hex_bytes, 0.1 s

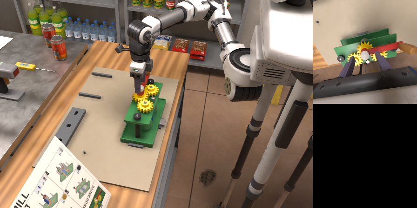R -41 730 890, 0 100 -1, 22 1 97, 60. Base. Camera 938, 2 68 73, 100 -3 0

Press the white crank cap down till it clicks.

8357FF749800800800753800800800
